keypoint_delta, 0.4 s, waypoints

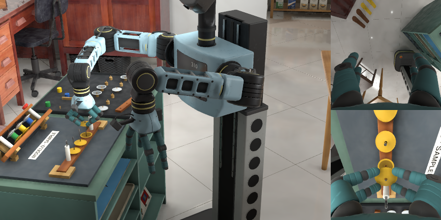R -327 874 1706, 0 100 0, -98 0 21, 20, tips 19 -18 109, 19 18 109, -19 18 109, -19 -18 109. L -67 671 1132, 0 100 0, -50 0 86, 112, tips 19 66 131, 19 -66 131, -19 -66 131, -19 66 131. Base. Camera 947, -1 43 90, 100 2 0

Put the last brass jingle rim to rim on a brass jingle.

R499538500486499504515499497t500502500i500498499m500497498r500503498 L500500500500500500500500500 B500500500
